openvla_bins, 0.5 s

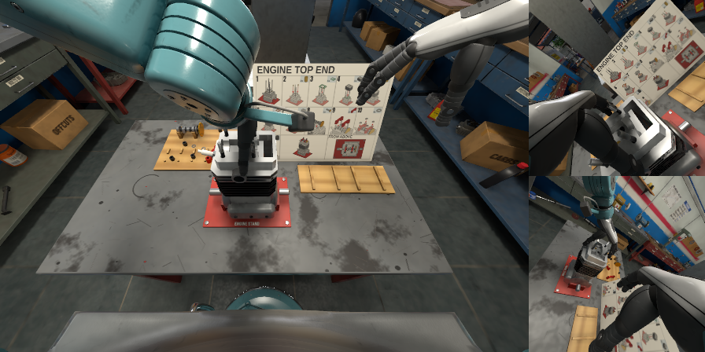R 217 -109 280, 0 58 82, -86 -41 29, 96, tips 16 -12 123, 21 105 124, 4 106 126. L -38 -60 353, -5 57 82, 0 82 -57, 96, tips 15 12 123, 22 -105 124, 4 -106 125. Base. Head 0 55. Camera 495, 0 -57 -82

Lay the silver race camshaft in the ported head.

128 128 128 128 128 128 254 128 128 128 128 128 128 128 128 128 128 112 102 128 128 128 255 128 128 128 128 128 128 128 128 128 128 128 128 128 128
